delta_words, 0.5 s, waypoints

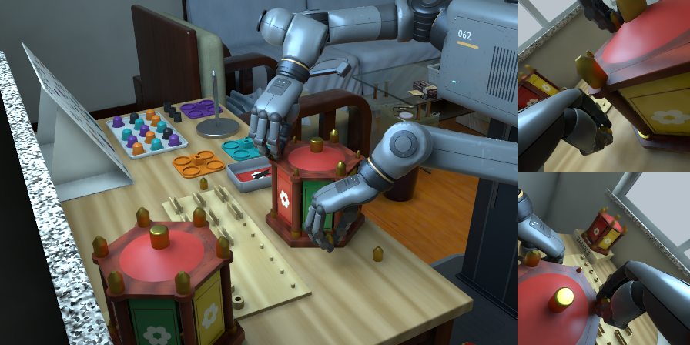R 22 459 934, -7 100 -3, -60 -7 -80, 6, tips 16 37 122, 24 58 124, 6 60 125, -13 53 121. L 112 571 801, -7 100 -1, 100 7 5, 7, tips 16 -35 123, 24 -57 125, 6 -60 125, -13 -52 121. Base. Camera 627, -1 48 88, 100 3 0

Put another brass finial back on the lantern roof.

R right 1 up 2 tipaway 0 open 5t500497500i500504500m500504500r500503500 L up 78 away 1 tipaway 0 close 7t506467484i498523489m500511495r500500500 B500500500
